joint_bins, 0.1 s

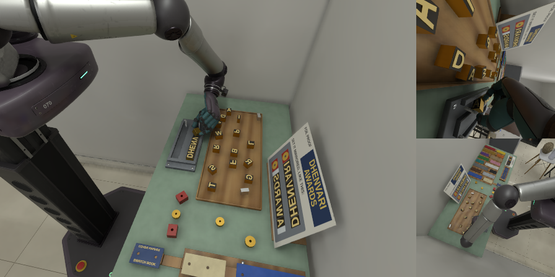R joints -37 97 32 49 116 -101 -80, 390 260 44, -56 -55 -62, 73 -68 -7, 19, tips 15 23 124, 15 71 125, 6 44 74, -10 40 66, -22 39 59. Torso joints 866. Base. Camera 546 -294 610, -14 67 -73, 98 22 1

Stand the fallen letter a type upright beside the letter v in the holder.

128 129 128 127 128 128 128 33 128 128 128 128 128 128 128 128 128 128 128 128 128 128 128 128 128 128 128
